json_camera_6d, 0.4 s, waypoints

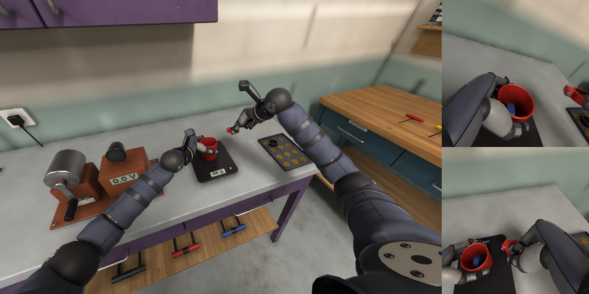R 52 -65 655, -56 65 51, 15 -53 83, 0, tips 16 39 125, 17 49 125, 6 44 65, -10 42 58, -22 41 53. L -39 -3 712, 78 13 61, 44 58 -68, 56, tips 15 -11 124, 21 -81 125, 4 -82 126, -13 -84 122, -27 -80 109. Camera 531, 0 -76 -65
{"right": {"position": [0.052, -0.065, 0.655], "rotation": [-0.814, -0.543, -0.206, 0.146, -0.534, 0.833], "gripper": 0.000, "thumb": [0.016, 0.039, 0.125], "index": [0.017, 0.049, 0.125], "middle": [0.006, 0.044, 0.065], "ring": [-0.010, 0.042, 0.058], "little": [-0.022, 0.041, 0.053]}, "left": {"position": [-0.039, -0.003, 0.712], "rotation": [0.444, -0.803, -0.397, 0.443, 0.582, -0.682], "gripper": 0.056, "thumb": [0.015, -0.011, 0.124], "index": [0.021, -0.081, 0.125], "middle": [0.004, -0.082, 0.126], "ring": [-0.013, -0.084, 0.122], "little": [-0.027, -0.080, 0.109]}}

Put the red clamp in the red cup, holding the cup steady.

{"right": {"position": [-0.030, -0.051, 0.652], "rotation": [-0.824, -0.492, -0.282, 0.029, -0.532, 0.846], "gripper": 0.000, "thumb": [0.017, 0.045, 0.123], "index": [0.017, 0.047, 0.125], "middle": [0.006, 0.044, 0.067], "ring": [-0.010, 0.041, 0.060], "little": [-0.021, 0.040, 0.055]}, "left": {"position": [-0.039, -0.003, 0.712], "rotation": [0.444, -0.804, -0.396, 0.443, 0.581, -0.682], "gripper": 0.053, "thumb": [0.015, -0.012, 0.124], "index": [0.021, -0.081, 0.125], "middle": [0.004, -0.080, 0.125], "ring": [-0.013, -0.083, 0.122], "little": [-0.027, -0.080, 0.109]}}
